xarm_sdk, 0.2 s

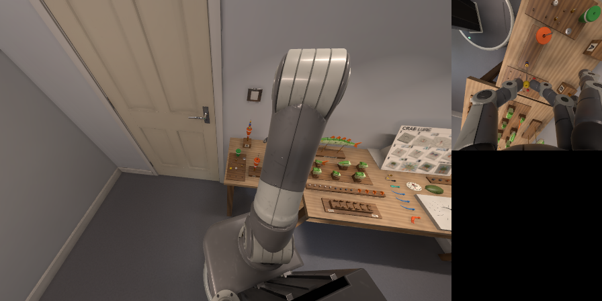R 424 -289 216, 0 0 -100, 100 -6 0, 10, tips 0 -19 176, 30 106 171, 0 15 178, -30 105 171. Camera 13 134 871, 61 -18 -77, -29 -96 0
arm.set_servo_cartesian([424.3, -289.5, 216.4, -179.9, 0.0, 86.5])
arm.set_gripper_position(58)
arm.move_thumb(0.0, -18.6, 175.6)
arm.move_index(30.3, 106.4, 170.8)
arm.move_middle(0.0, 15.1, 178.2)
arm.move_ring(-30.3, 104.9, 170.6)

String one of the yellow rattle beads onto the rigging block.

arm.set_servo_cartesian([423.4, -289.2, 211.3, -180.0, 0.0, 86.4])
arm.set_gripper_position(0)
arm.move_thumb(0.0, -14.2, 174.1)
arm.move_index(30.3, 106.3, 170.9)
arm.move_middle(0.0, 8.5, 175.3)
arm.move_ring(-30.3, 105.0, 170.5)
